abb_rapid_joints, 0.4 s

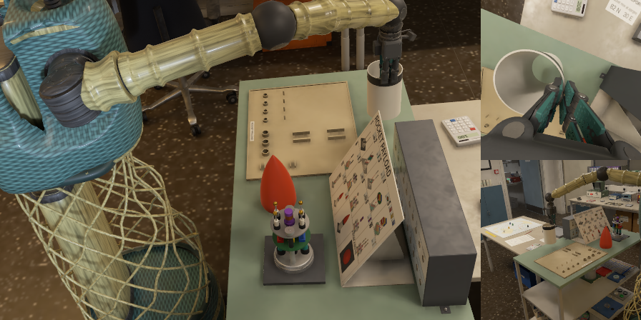R joints 102 3 47 51 -52 -68 42, 968 19 234, 0 -1 -100, -11 -99 1, 7. Torso joints 797. Base. Camera 419 -1478 1349, 2 74 -67, 98 -14 -13
MoveAbsJ [102.2,2.7,46.7,51.3,-51.5,-67.8,42.0], vmax, fine, tool0;
g_MoveTo 7.2;
Set_torso [796.6];
Set_base [0.0,0.0,0.0];

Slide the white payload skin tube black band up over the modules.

MoveAbsJ [109.1,4.6,48.5,54.0,-49.9,-73.1,42.0], vmax, fine, tool0;
g_MoveTo 0.0;
Set_torso [795.7];
Set_base [0.0,0.3,0.0];
